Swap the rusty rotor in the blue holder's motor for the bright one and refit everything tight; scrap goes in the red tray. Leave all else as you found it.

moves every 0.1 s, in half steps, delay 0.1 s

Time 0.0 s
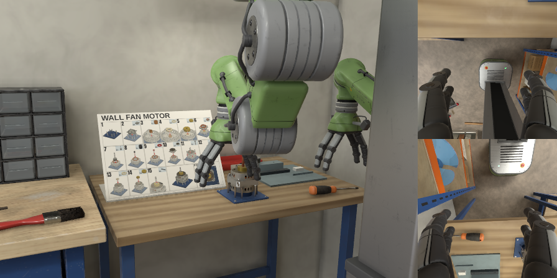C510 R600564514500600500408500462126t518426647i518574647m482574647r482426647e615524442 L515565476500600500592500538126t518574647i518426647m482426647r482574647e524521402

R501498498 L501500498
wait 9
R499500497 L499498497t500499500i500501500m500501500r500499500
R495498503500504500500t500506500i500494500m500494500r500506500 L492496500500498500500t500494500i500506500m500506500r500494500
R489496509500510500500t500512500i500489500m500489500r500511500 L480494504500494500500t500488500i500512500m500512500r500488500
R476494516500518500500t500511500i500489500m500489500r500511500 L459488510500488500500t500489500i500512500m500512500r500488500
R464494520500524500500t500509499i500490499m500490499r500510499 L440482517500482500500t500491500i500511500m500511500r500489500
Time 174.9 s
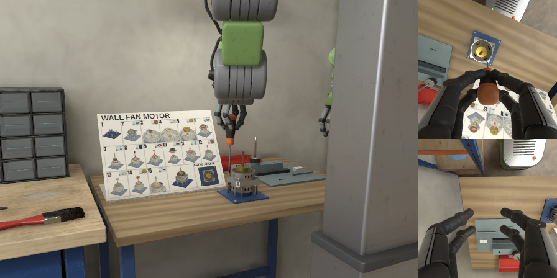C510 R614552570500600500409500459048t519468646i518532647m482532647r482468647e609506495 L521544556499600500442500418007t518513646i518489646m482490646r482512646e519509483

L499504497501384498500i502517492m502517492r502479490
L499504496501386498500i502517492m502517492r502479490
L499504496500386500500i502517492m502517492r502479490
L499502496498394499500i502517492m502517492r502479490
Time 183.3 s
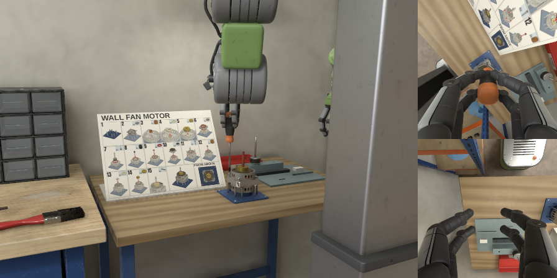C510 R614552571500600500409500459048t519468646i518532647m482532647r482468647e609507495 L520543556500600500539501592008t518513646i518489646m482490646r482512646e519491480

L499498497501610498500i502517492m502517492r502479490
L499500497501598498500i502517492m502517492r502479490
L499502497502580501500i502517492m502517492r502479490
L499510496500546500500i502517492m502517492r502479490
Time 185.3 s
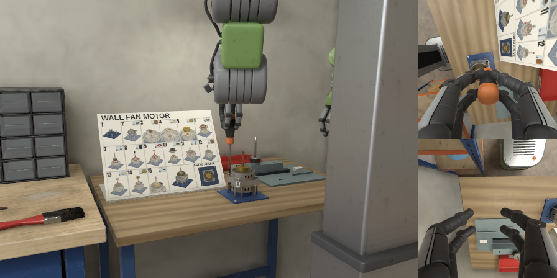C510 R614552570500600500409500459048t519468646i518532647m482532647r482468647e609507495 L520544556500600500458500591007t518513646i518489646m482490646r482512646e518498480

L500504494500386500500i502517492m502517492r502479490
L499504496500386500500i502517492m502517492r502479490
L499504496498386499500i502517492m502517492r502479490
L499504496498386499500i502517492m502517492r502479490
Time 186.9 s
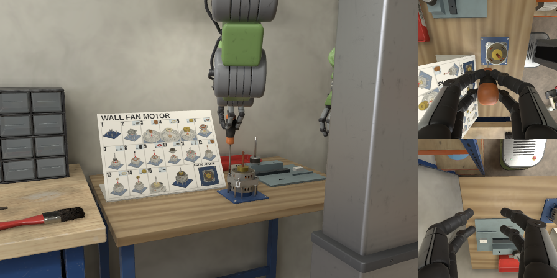C510 R614552571500600500409500459048t519468646i518532647m482532647r482468647e609506495 L520544556500600500546500411007t518513646i518489646m482490646r482512646e519509484

L499486496500540500500i502517492m502517492r502479490
L499492496500586500500i502517492m502517492r502479490
L499496496501608498500i502517492m502517492r502479490
L499496496501612498500i502517492m502517492r502479490
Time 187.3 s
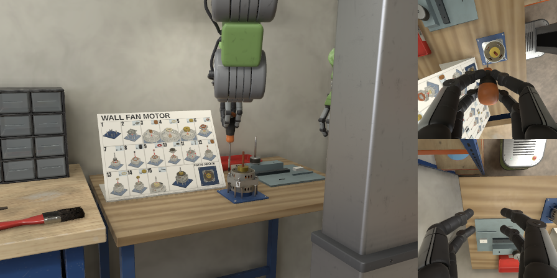C510 R614552571500600500409500459048t519468646i518532647m482532647r482468647e609506495 L521542556500600500497500400007t518513646i518489646m482490646r482512646e519506484

L499498496500612500500i502517492m502517492r502479490
L499498496502612501500i502517492m502517492r502479490
L499498496500612500500i502517492m502517492r502479490
L498498495500612500500i502517492m502517492r502479490
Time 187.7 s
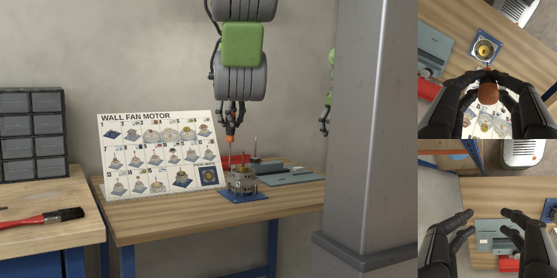C510 R614552571500600500409500459048t519468646i518532647m482532647r482468647e609506495 L521542556500600500424500435007t518513646i518489646m482490646r482512646e519502482

L498498495500610500500i502517492m502517492r502479490
L498498495500610500500i502517492m502517492r502479490
L499496497500612500500i502517492m502517492r501479490
L499498497500612500500i502517492m502517492r501479490
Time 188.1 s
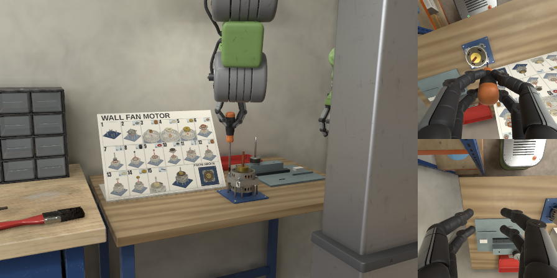C510 R614552571500600500409500459048t519468646i518532647m482532647r482468647e609506495 L520542556500600500401500512007t518513646i518489646m482490646r482512646e519498481

L497498497500612500500i502517492m502517492r501479490
L498498495500612500500i502517492m502517492r501479490
L499500496501608498500i502517492m502517492r501479490
L499504497501596498500i502517492m502517492r501479490
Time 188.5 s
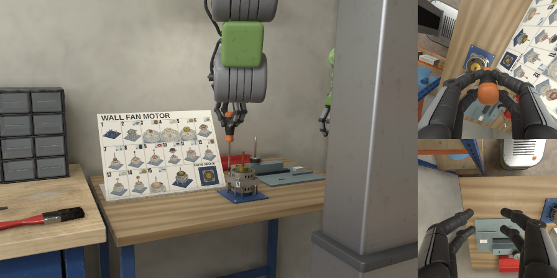C510 R614552571500600500409500459048t519468646i518532647m482532647r482468647e609506495 L520542556500600500441500581007t518513646i518489646m482490646r482512646e519494480

L497510497500560500500i502517492m502517492r501479490
L497512497502516501500i502517492m502517492r501479490
L499508496502472501500i502517492m501517492r501479490
L499504496500446500500i501517492m501517492r501479490
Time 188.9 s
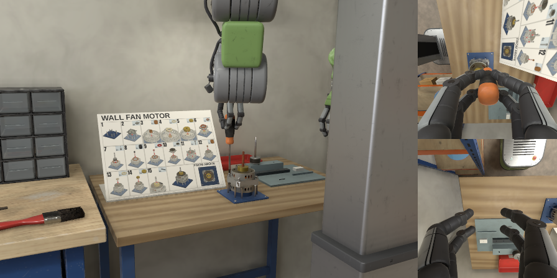C510 R614552570500600500409500459048t519468646i518532647m482532647r482468647e609506495 L520544556500600500456500590007t518513646i518489646m482490646r482512646e518495479

L499504496500456500500i501517492m501517492r501479490
Li501517492m501517492r501479490
Li501517492m501517492r501479490
Li501517492m501517492r501479490
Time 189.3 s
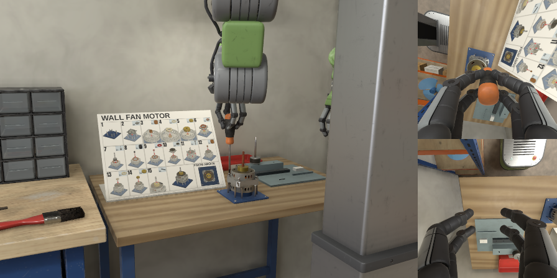C510 R614552570500600500409500459048t519468646i518532647m482532647r482468647e609506495 L520544556500600501440499580007t518513646i518489646m482490646r482512646e519496480

L499504497498490499500i501517492m501517492r501479490
L499504496498452499500i501517492m501517492r501479490
L499504496500412500500i501517492m501517492r501479490
L499504496500390500500i501517492m501517492r501479490e499520504
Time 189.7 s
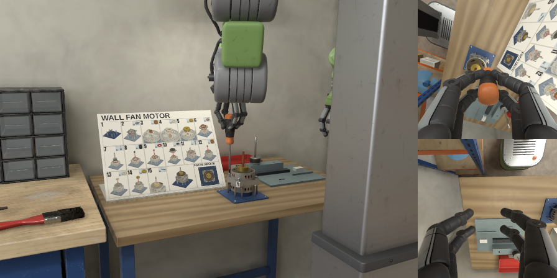C510 R614552570500600500409500459048t519468646i518532647m482532647r482468647e609506495 L520544556500600500418500557007t518513646i518489646m482490646r482512646e519498480

L499504496500386500500i501517492m501517492r501479490
L499504496500386500500i501517492m501517492r501479490
L499504496500386500500i501517492m501517492r501479490
L499504496500384500500i501517492m501517492r501479490
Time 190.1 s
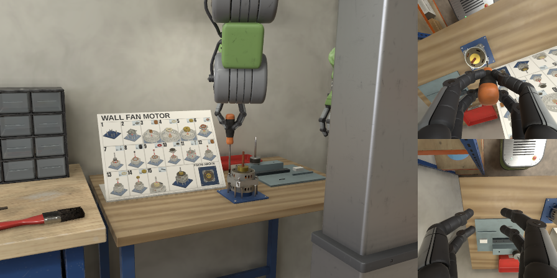C510 R614552570500600500409500459048t519468646i518532647m482532647r482468647e609507495 L520544556500600500402500478007t518513646i518489646m482490646r482512646e519502481

L499504497500384500500i501517492m501517492r501479490
L499504497501386498500i501517492m501517492r501479490e500510506
L499504497501386498500i501517492m501517492r501479490
L499504496500384500500i501517492m501517492r501479490
